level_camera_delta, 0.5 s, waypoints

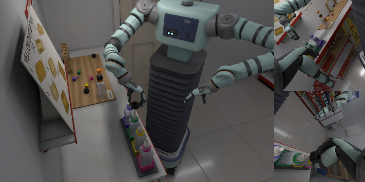R 3 638 654, -6 95 -30, 98 -1 -21, 28, tips 13 17 105, 18 57 105, 3 58 105. L 304 697 727, 0 100 0, 100 0 4, 81, tips 13 10 103, 18 -89 104, 3 -90 105. Base. Camera 879, 1 65 76, 100 -1 0

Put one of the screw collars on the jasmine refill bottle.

R499527500484500504485t501517496i499490497m500494498 L500500500500500500500 B500500500
